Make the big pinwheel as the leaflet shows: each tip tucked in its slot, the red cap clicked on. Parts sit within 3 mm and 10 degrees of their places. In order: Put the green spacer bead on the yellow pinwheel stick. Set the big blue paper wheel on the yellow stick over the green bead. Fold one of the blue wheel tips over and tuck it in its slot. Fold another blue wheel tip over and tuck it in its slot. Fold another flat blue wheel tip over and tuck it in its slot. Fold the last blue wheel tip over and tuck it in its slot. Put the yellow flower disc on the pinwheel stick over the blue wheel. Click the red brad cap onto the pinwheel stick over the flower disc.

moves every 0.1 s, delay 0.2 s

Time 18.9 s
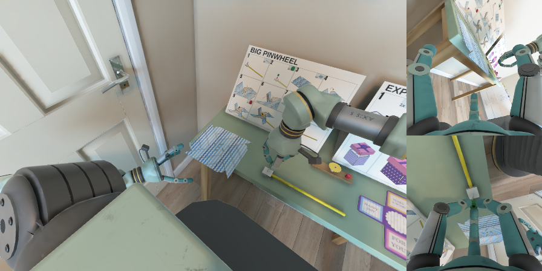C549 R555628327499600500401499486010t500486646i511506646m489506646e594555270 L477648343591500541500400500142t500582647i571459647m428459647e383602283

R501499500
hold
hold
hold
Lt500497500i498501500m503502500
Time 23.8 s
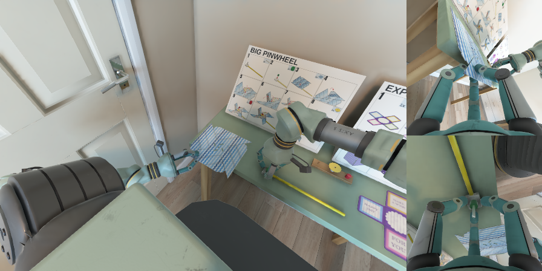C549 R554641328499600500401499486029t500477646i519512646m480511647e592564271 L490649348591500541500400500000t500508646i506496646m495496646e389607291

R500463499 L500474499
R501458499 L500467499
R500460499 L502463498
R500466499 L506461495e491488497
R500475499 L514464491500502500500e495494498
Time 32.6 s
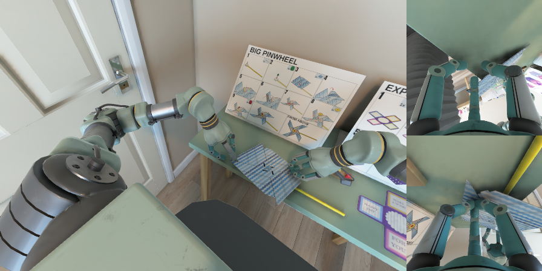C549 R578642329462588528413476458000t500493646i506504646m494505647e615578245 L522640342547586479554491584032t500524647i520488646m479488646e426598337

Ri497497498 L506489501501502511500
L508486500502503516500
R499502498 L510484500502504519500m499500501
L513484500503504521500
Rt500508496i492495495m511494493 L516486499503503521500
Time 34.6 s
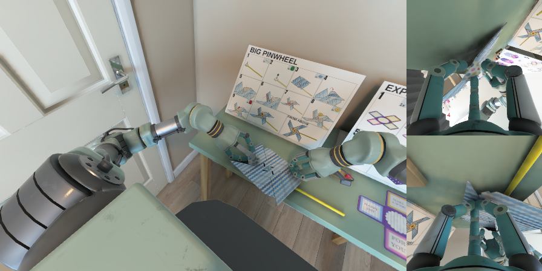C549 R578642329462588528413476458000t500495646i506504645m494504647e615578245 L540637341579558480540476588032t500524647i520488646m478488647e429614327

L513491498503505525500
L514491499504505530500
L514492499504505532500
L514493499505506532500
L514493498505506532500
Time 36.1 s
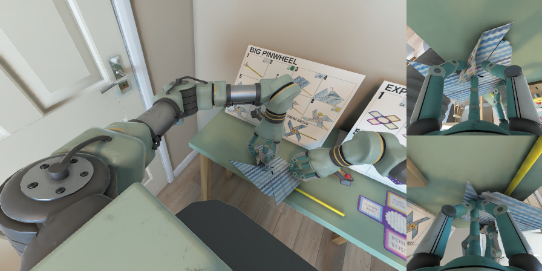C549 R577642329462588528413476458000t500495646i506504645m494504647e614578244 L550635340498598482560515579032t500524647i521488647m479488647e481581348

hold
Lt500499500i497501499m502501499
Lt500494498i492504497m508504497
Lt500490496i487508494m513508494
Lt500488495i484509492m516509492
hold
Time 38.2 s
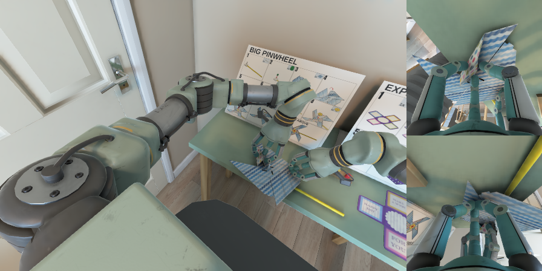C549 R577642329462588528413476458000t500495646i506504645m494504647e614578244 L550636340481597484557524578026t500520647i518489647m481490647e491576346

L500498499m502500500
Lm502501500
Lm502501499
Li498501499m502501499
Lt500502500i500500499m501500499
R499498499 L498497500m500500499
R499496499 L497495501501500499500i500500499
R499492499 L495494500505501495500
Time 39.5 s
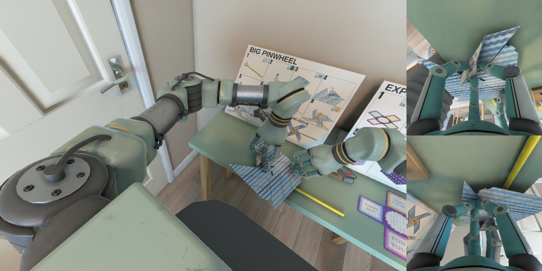C549 R577637329462588528413476458000t500495647i506504646m495504647e615575244 L548634339495600497559506580027t500522647i518490646m481489646e481578348

R500472499 L490499491501471498500e490505501
R500485500500499500500i485491490m518488487 L489499489500463500500e492502501
R499494500500498500500t500506496i494496496m509494494 L488499486499459500500e494505500
R499497501500497500500t500503498i497498498m506496496 L489499485500457500500e495503500
R499498501m506496497 L490499484500456500500e497505499
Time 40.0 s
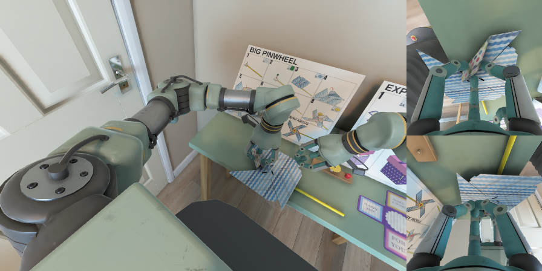C549 R577627329462588528413476457000t500495647i506504646m495505648e617569244 L545634336500600500523500597027t500522647i518490646m481489646e476581349

R499498501500498500500i497498498 L493499483500456500500e500503499
R500498501500498500500m506496497 L495499482499457500500e502502499
R500498501500497500500 L497499481499457500500e505500499
Rt500504498 L500499481500457500500e507502498
R499498501500497500500 L502498481500456500500e510502497
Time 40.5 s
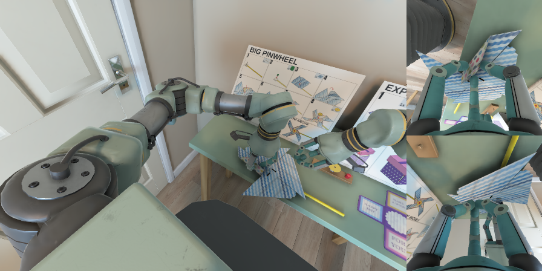C549 R577626330461588526414476454000t500494647i507505646m494505648e616569246 L542635330500600500467500594027t500522647i518490646m481489646e475582349

R499498501m506497496 L504499482500456500500e512501497
R499498501500498500500 L505499483500459500500e512501497
R499498500500498500500 L505499487500468500500
L504496491500478500500
R500499500 L502490495500488500500
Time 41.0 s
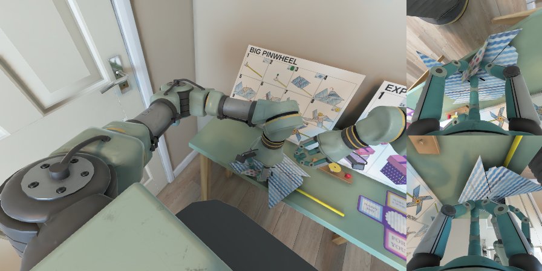C549 R577626331460588525416475451000t500494647i507505646m494505647e615568247 L544635322500600501416500554027t500522647i518490646m481489646e479582348

R500500500t500503498 L500481498500497500500
R499501499 L497471502500508499500
R499502498m505497497 L493467505501520498500
R499502498 L488476510502535498500
R499502499 L484487513504547497500
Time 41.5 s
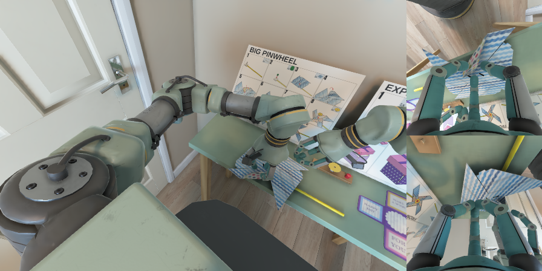C549 R577627331460588524417475450000t500493647i507505646m494505647e614568248 L543627322501600501415500553027t500522647i518490646m481489646e479577349

R499502499 L482496516504555497500
R499502499i496498498 L481499517504558496500
R500502499 L481500517504558496500
R500502499 L481500516504558496500
R500502499 L482499516504558496500
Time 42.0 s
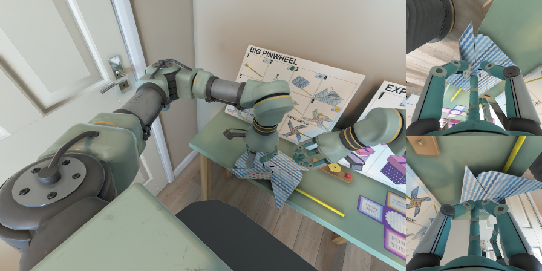C549 R577628331460588524417475450000t500493646i507505646m494505647e614569248 L537624329508600503475499597027t500522647i518490646m481489646e467569353

R499502499 L483499516504555497500
L485499513504547497500
R500501499 L489499510503535498500
R500500498 L493499505502521499500
hold
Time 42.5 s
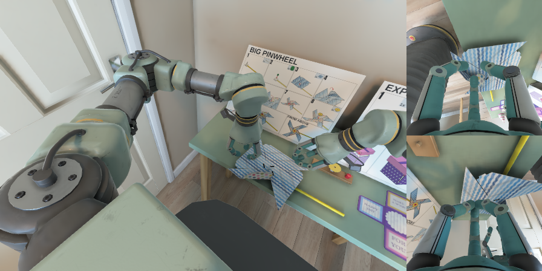C549 R577629331460588524417476450000t500494646i507505646m494505647e614570248 L530624335514599500546494589027t500522647i518490646m481489646e455564354

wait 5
R499498499
hold
hold
hold
R500506498 L495501501498499496500t500502499i503498500m498499500
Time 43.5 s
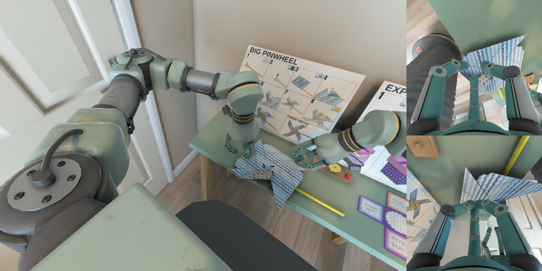C549 R577629331460588524417475450000t500494646i507505646m494505647e614570248 L529624336514599500553493584027t500522647i518490646m481489646e453564354

R500513498500499500500 L489504503495498491500
R500520498500498500500 L482508506492498487500t500502500
R499521499 L479511507490497484500
R499519499 L477512508490497482500
R500516499 L478514507490496482500
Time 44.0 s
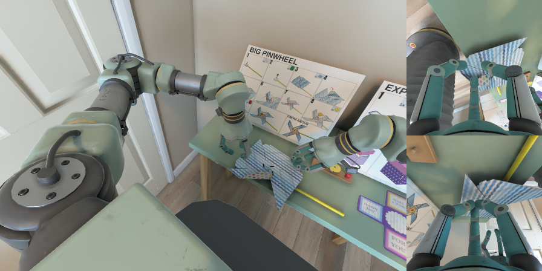C549 R577635331459588524417475449000t500494646i507505646m494505647e613573248 L525627338526596493550493586032t500524647i521488646m479488646e440568352

R501514498 L482520505492497484500
R501512498 L487526501494497487500
R500510498 L496528497496498491500
R500508499 L502526495498499494500
L506516496500500498500
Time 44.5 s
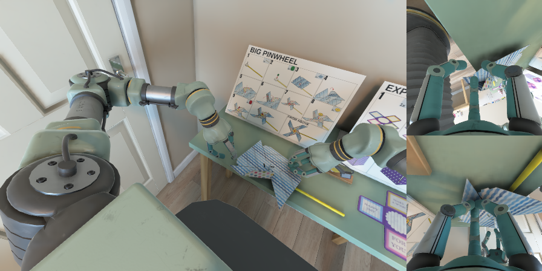C549 R577642331459588524418475449000t500494646i507505646m494505647e612577248 L519636339547587484545492589032t500524647i521488646m479488646e422575344

L507504498500500501500
Rt500508496i491494496m512493493 L507494500500501506500
Rt500513493i486491491m518490488 L506489501500502511500
Rt500514492i485490490m519489487 L507486501501503517500
L510485501501504520500
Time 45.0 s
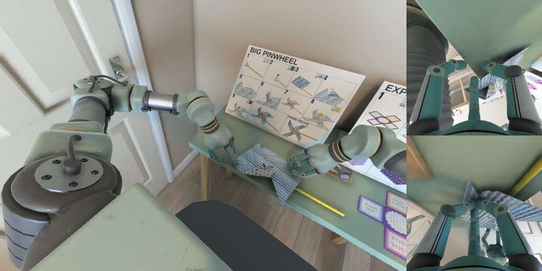C549 R578642332459588524417476449000t500494646i505505645m494505647e612578249 L522639339544588483546495589032t500524647i521488646m480488646e426577346

Rm518489487 L513484501501504522500
Rt500514493 L516485501501504521500m497501501
L518488500501503516500m495502502
Rm519488487 L519492499m494502502
L516498498500499496500m494503502
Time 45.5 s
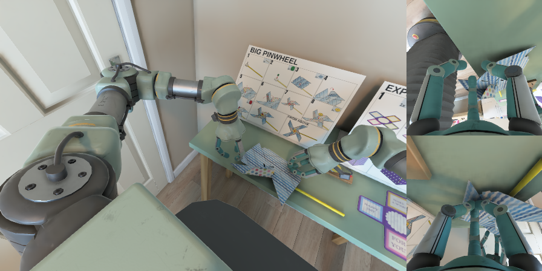C549 R578642332459588524417476449000t500495646i505505645m494504647e612578249 L525634340519596482550507586031t500524647i521488646m483486645e442572351

L513501498500497484500
L509505498500495474500
L508506498500494469500m499500500
L507507498499493466500
L508507497499493465500m500499500e454525479
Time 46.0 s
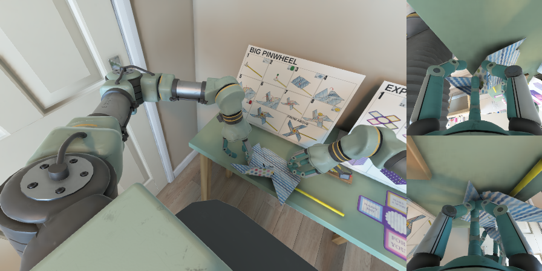C549 R577642332459588524417476449000t500495646i505505645m494505647e612578248 L532634340537591483548497588033t500524647i521488646m477489647e439577350

L508506497499493465500m500499500e458523478
L509505497500494467500e467523479
L510504498500495473500
L510503499500496482500m499500500
L511499500501498494500
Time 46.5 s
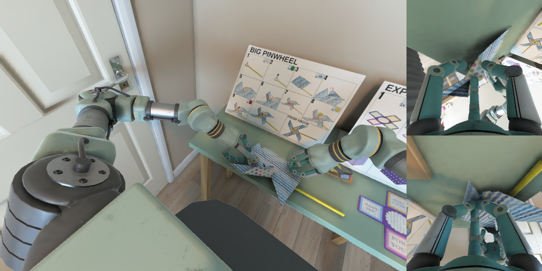C549 R578642332459588524417476449000t500495646i505505645m494505647e612578249 L537637339576563487534479592033t500524647i521488646m479488647e423587341

L512495499501501505500
L513492499501503517500m500500499
L514491499500505525500
L514491500501505530500m501499500
L514492500501506532500
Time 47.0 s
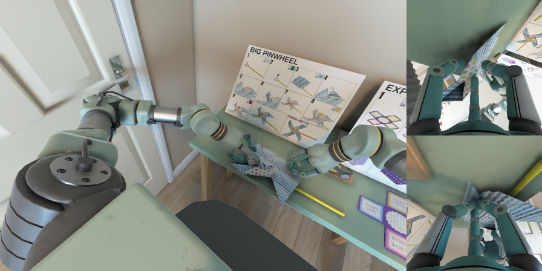C549 R578642332459588524417476449000t500495646i505505645m494505647e612578249 L541636339571569486536481591033t500524647i522488646m478488646e430587344

L514493500501506533500i498501501
L514493499501506533500
L514494499501506531500i497502500
L513496498501505529500i496502499
L512498498501505526500
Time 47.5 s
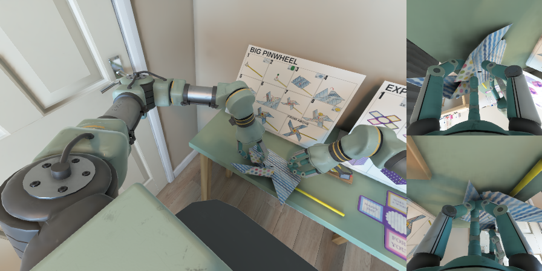C549 R578642332459588524417476449000t500495646i505505645m494505647e612578249 L545635340535592482548499588034t500524647i523487648m479488647e451578351

L511500498500504524500i495503498
L508499498500503517500
L505499498500502510500
Li496502498
hold
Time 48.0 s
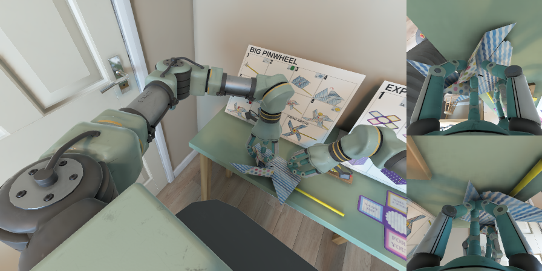C549 R577642332459588524418476449000t500495646i505505645m494505647e611578249 L549634339501598481551516585033t500524647i521488647m479487647e478568352

Lm500501500
Li497501499
hold
L500499499i498500499
hold
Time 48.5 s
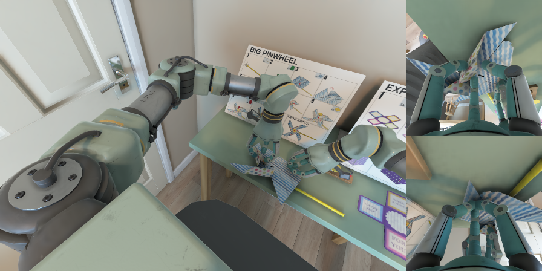C549 R577642332459588524417476449000t500495646i505505645m494505647e612578248 L549634339499598481551516585032t500524647i520489646m479488647e479567351

hold
Lm501500500
L499499500i499500500
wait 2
L500499499
Li500501500
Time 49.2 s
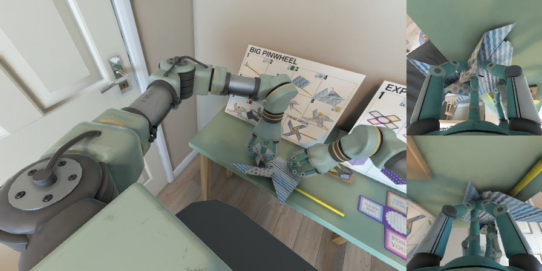C549 R577642332459588524417476449000t500495646i505505645m494505647e612578248 L549635340500598481551516585032t500524647i520488646m479488647e479567351

hold
Lt500498499i499501499m502501499
Lt500494498i494504497m507504497
Lt500489496i488507494m513507494
Lt500488495i484510492m516509492
Li487508494m512506494
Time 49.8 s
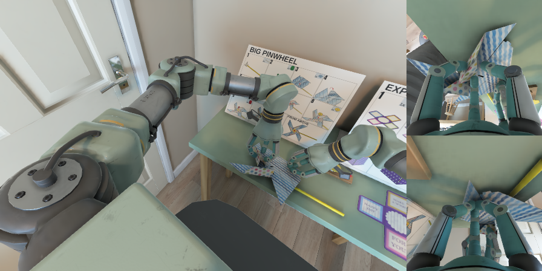C549 R577642332459588524417476449000t500495646i505505645m494505647e612578248 L549635340500598481551516585022t500519645i517490645m485492644e479567351

Lt500494498i489506495m508504496
L501499499501501502500t500500501i494503498m502499500
L503499500501502505500i495502499m501498501
L504501500501503508500t500503501i497501499m499497502
L504502500500503509500t500503502i498501500m498496503
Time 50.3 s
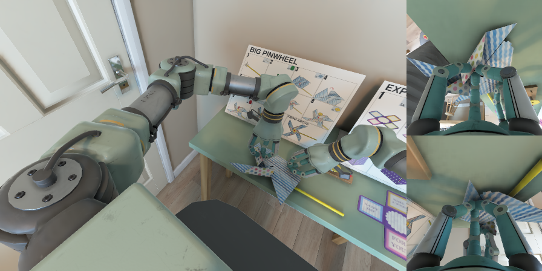C549 R577642332459588524417476449000t500495646i505505645m494505647e612578248 L549635340497598482551517584008t500512643i513493644m491497641e481567351

L503502499500502509500t500504502i499501500m496496503
L502502498500502508500t500506503i504499502m491494504
L501503498501501506500i505499503m492494504
L501502499501501504500m495497503
Lt500502501i503499502m498499501
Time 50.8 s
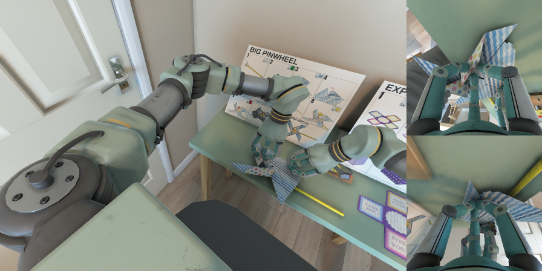C549 R577642332459588524417476449000t500495646i505505645m494505647e612578249 L550635340486597482551523583019t500517645i516490646m486492645e488565349

L499499499
R499498499500500500500 Li500501500
Li499501499
Li498501499
hold
Rt500514492
Rt500513493i486490491m518488488 Lt500501500i500499499m499499500
L499497500t500502500
R499497498 L498495500500500501500
R499494498t500510495i490493494m513491491 L496493499503500499500
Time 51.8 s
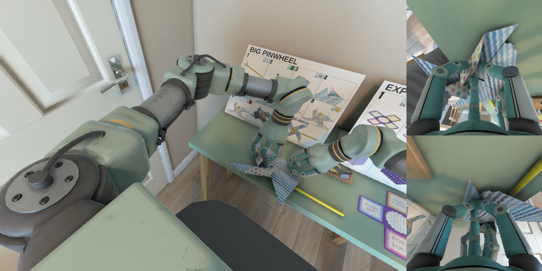C549 R577642332459588524418476449000t500495647i506505646m495505647e612577248 L549636340483597483551524583025t500520647i518490647m482490647e490564348

R500490498i491494494m513491492 L495493497507500494500
R500483499t500511494i489493493m515490490 L494494495512500488500
R499477499t500513493i487492491m516489489 L493496494515500484500
R499468499t500514492i485491490m518488487 L493498493512495487500
R499461499t500515491i485490489m519488486 L493498493507487492500
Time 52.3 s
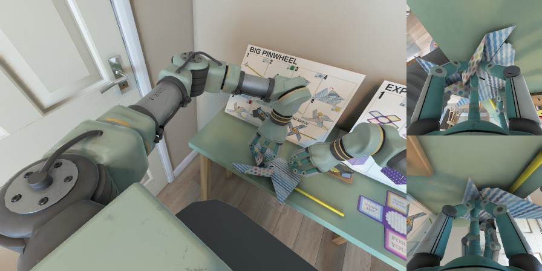C549 R577639331459588524418476449000t500495647i506504646m494504648e612575248 L548634340491599492553512584027t500522647i518489646m481489647e483563351

R500466498t500514492i486491490m518488487 L492499492503477497500
R500478498t500507496i494496496m510494494 L490499490501468499500
Rt500504498i498498498m506496496 L489499487500462500500
R499496499t500503498 L489499486500459500500
Ri497498498m506496496 L492498484500459500500
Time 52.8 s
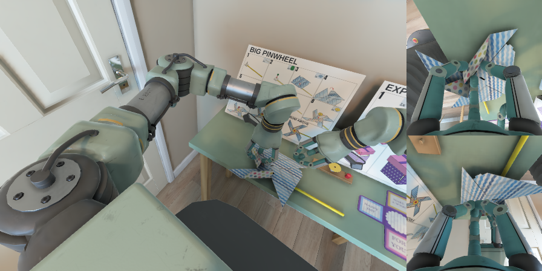C549 R577627331459588524417476449000t500495647i506505646m494504648e614569248 L546634337501600500534500594027t500522647i518489646m481489647e477566352

R499498499500501500500 L493499483499459500500
L495499483499459500500
R500498498 L497499482499458500500
L499499482500458500500
L501499482500458500500
